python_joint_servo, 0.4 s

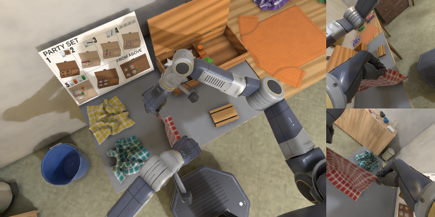R joints 3 89 -67 50 106 -82 -48, 534 92 200, -5 5 -100, -10 99 5, 0, tips 14 42 126, 25 50 126, 5 50 127, -10 43 56, -22 42 51. L joints 55 90 -69 122 108 -68 -15, 336 69 200, 6 -4 -100, -13 99 -5, 0, tips 15 -41 125, 24 -50 126, 7 -50 127, -10 -43 56, -22 -42 51. Torso joints 483. Base. Camera 303 173 946, 29 -14 -95, -47 -88 -1
right.servo_j([0.052, 1.549, -1.167, 0.880, 1.844, -1.433, -0.830])
right.gripper.move(0.000)
right.move_thumb(0.014, 0.042, 0.126)
right.move_index(0.025, 0.050, 0.126)
right.move_middle(0.005, 0.050, 0.127)
right.move_ring(-0.010, 0.043, 0.056)
right.move_little(-0.022, 0.042, 0.051)
left.servo_j([0.961, 1.576, -1.207, 2.137, 1.887, -1.188, -0.255])
left.gripper.move(0.000)
left.move_thumb(0.015, -0.041, 0.125)
left.move_index(0.024, -0.050, 0.126)
left.move_middle(0.007, -0.050, 0.127)
left.move_ring(-0.010, -0.043, 0.056)
left.move_little(-0.022, -0.042, 0.051)
torso.move(0.483)
base.move(0.000, 0.000, 0.000)

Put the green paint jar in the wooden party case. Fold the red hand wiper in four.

right.servo_j([0.106, 1.592, -1.138, 0.882, 1.868, -1.496, -0.830])
right.move_thumb(0.017, 0.062, 0.118)
right.move_index(0.022, 0.041, 0.122)
right.move_middle(0.005, 0.039, 0.122)
right.move_little(-0.021, 0.041, 0.051)
left.servo_j([0.850, 1.654, -1.160, 2.069, 1.923, -1.195, -0.193])
left.move_thumb(0.017, -0.059, 0.119)
left.move_index(0.021, -0.041, 0.123)
left.move_middle(0.005, -0.041, 0.122)
left.move_little(-0.021, -0.042, 0.051)
